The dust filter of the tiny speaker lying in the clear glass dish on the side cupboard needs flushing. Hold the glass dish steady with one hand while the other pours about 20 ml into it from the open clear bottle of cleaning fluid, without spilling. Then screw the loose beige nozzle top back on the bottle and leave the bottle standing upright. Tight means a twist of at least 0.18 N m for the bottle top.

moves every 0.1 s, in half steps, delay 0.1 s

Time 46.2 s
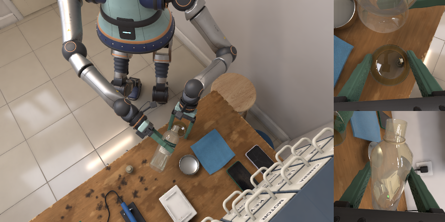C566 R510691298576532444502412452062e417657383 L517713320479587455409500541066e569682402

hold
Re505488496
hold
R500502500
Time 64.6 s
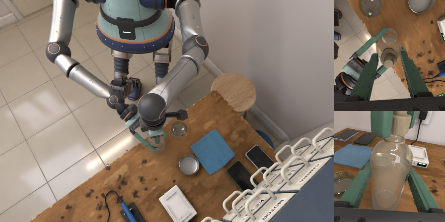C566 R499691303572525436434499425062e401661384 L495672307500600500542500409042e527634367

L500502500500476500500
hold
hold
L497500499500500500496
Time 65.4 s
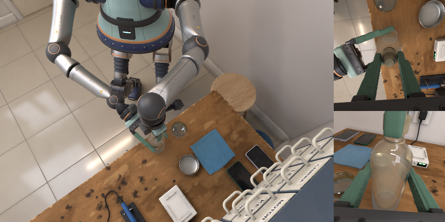C566 R499691303572525436434499425062e400661384 L495672307500600500559500419029e527634367

L500502500502504499500
L500506500502518499500
L500508500501536502500
L500508500501568502500
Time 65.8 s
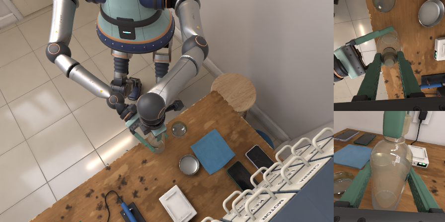C566 R499691303572525436434499425062e401661384 L495672307500600500551500414029e527634367

L500508500502596499500
L499508498502608499500
L499508498501614502500
L500508500501612502500
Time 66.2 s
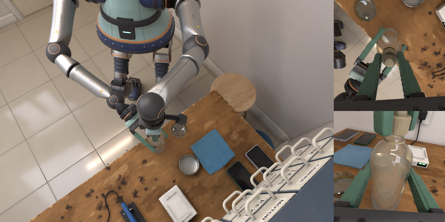C566 R499691303572525436434499425062e401661384 L495672307500600500483500401029e528633367

L499508498500612500500
L499506498500614500500
L499506498503612501500
L499506498501612502500
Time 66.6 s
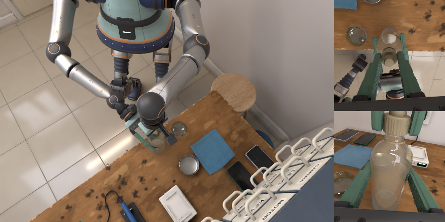C566 R499691303572525436434499425062e400661384 L495673307500600500416500446029e528633367

L499506498501612502500
L499506498501614502500
L498506496501612502500
L498506496501612502500
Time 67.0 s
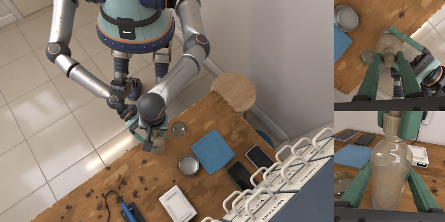C566 R499691303572525436434500425062e400661384 L495673307500600500404500526029e528632367

L499506498501612502500
L499506498501612502500
L497504499501614502500
L497504499501614502500
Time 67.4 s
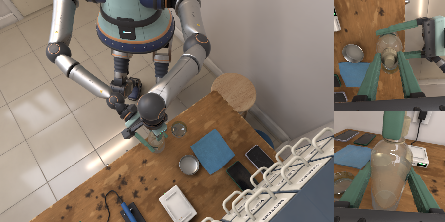C566 R499691303572525436434500425062e400661384 L495673307500600500454500589029e528632367

L497504499501614502500
L497504499501614502500
L497504499501612502500
L497504499501614502500
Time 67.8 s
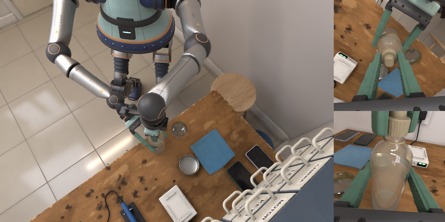C566 R499691303572525436434500425062e400661384 L495673307500600500535500594029e528631367

L497504499501614502500
L497502499501614502500
L497502499503614501500
L498502501503614501500
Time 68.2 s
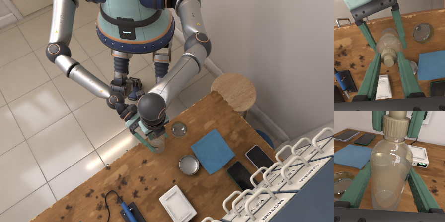C566 R499691303572525436434499425062e400661384 L495673307500600500593500537029e528631367

L498502501501606502500
R500512500503500501500 L498502501501568502500
hold
L499502498500508500500
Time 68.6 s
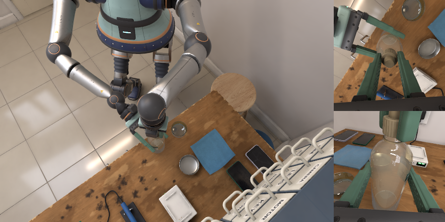C566 R499691302571525435432500426062e401661384 L495673307500600500598500479029e528631367

hold
hold
R500512500503498501518 L499502498500504500523
R498512501503500501500 L499500498
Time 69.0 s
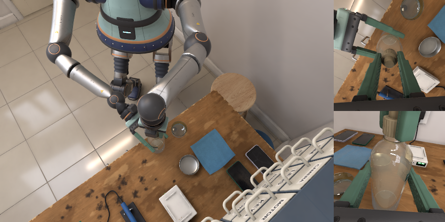C566 R499691302571525434432500426062e401661384 L495673307500600500598500478029e528631367

R490502507 L500486500
R478492519 L501466502500500500518
R464486531 L502450508
R459486540 L504444518500500500516
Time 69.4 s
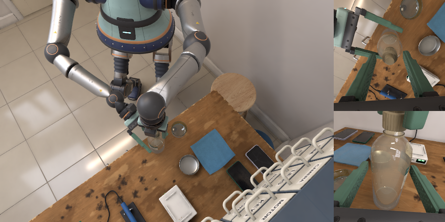C566 R496691305571526435432501427080e394661385 L495668307500600500597500477056e527627368

R456484541 L509448542
R457484540 L513464569500500500516e581480521
R455484540 L517476572e581474525
R456484541 L512484561e558476523
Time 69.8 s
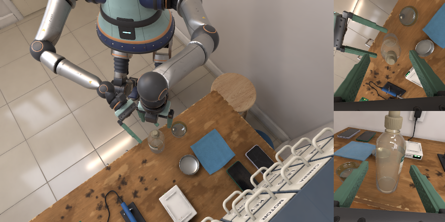C566 R486688314571526435432500427080e380660388 L497659318500600499597500477080e540622371

R461488534 L506492535e528486513
R473490526
R486494513
hold
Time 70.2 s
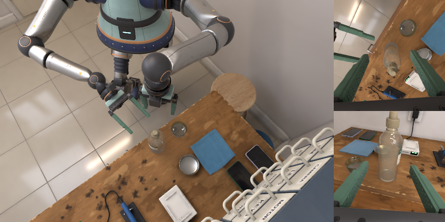C566 R479685321571526435432500426080e372659391 L498657324500600500597500477080e544621373

hold
R500502500
hold
hold
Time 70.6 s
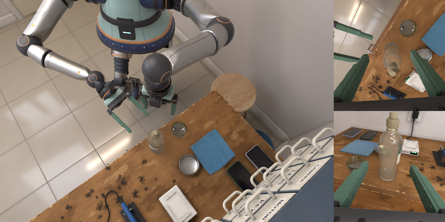C566 R479685321571526435432500426080e372659391 L498657324500600500597500477080e544621373

hold
R500500500
hold
hold
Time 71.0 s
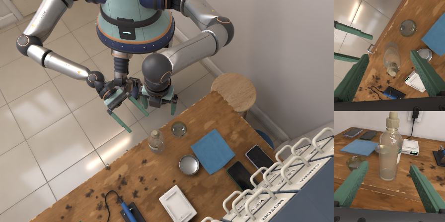C566 R479685321571526435432500426080e372659391 L498657324500600500597500477080e544621373

hold
hold
hold
hold
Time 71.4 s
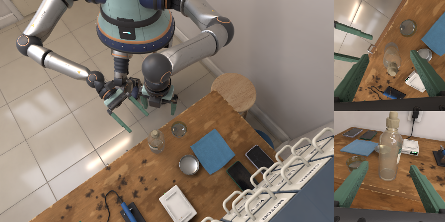C566 R479685321571526435432500426080e372659391 L498657324500600500597500477080e544621373

hold
hold
hold
hold
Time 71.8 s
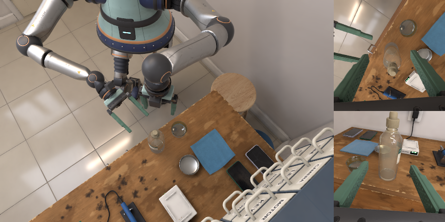C566 R479685321571526435432500426080e372659391 L498657324500600500597500477080e544621373

done
